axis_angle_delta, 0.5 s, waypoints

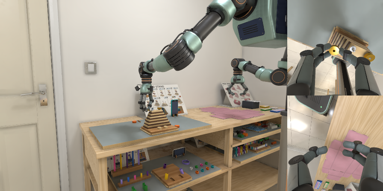R 422 -229 192, 0 0 -100, 87 50 0, 35, tips 0 -26 130, 12 26 131, -12 25 131. L 405 488 152, 0 1 -100, 50 -86 -1, 18, tips 0 17 145, 12 -18 147, -12 -18 146. Base. Camera -496 835 326, 93 -34 -10, -34 -94 -2

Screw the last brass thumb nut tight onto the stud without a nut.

right position: 0.0 0.0 0.0; rotation: 1.00 0.10 0.01 0.1; gripper: 3.5; thumb: 0.0 0.0 0.0; index: 0.0 -0.1 0.0; middle: 0.0 0.0 0.0
left position: 2.7 -4.0 1.9; rotation: 0.00 0.00 1.00 39.7; gripper: 0.3; thumb: 0.0 -1.1 -0.4; index: 0.0 1.0 -0.3; middle: 0.0 0.9 -0.3
base: 0.0 0.0 0.0
